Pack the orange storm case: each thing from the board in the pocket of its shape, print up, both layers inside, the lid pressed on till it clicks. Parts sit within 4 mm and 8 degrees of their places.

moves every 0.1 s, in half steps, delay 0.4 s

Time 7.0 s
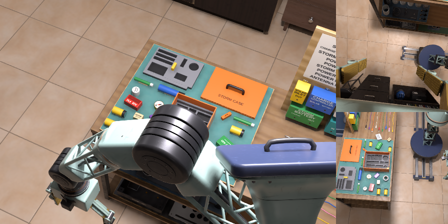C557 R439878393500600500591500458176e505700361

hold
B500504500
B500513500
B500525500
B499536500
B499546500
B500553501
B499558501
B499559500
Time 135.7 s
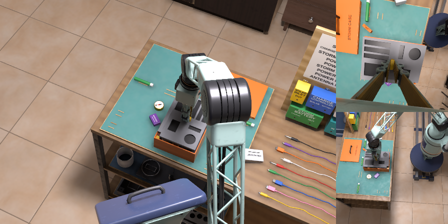C557 R531916516500600500460500408013e544756426

R500502500
R500506500
R500508500
R499508502
R499510502
R500510500
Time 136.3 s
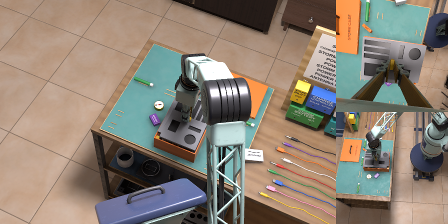C557 R531917516500600500461500408013e544757426

R500510500
R500508500
R500510500
R500510500
R500510500
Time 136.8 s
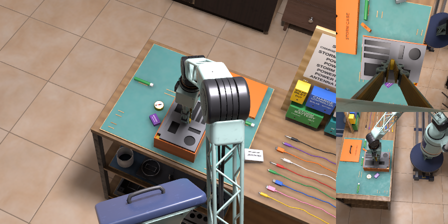C557 R531920517500600500461500408013e543758428

R500510500
R500510500
R500510500
R501508498
R501508498
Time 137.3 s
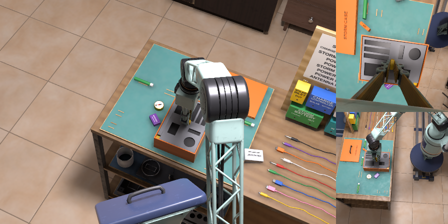C557 R531923517500600500461500408013e543759430

R500510500
R500510500
R500508500
R500506500
R500506500
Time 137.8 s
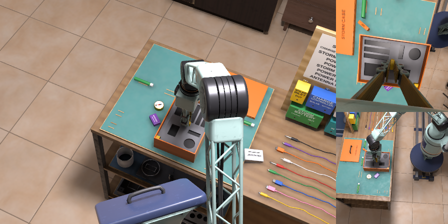C557 R531926517500600500461500408013e543760431

hold
hold
R500498500
hold
hold
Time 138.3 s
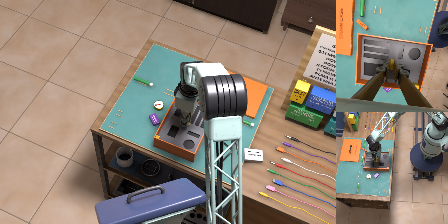C557 R531928517500600500461500408013e543761433

hold
R500500500500500500513
hold
hold
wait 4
R500492500
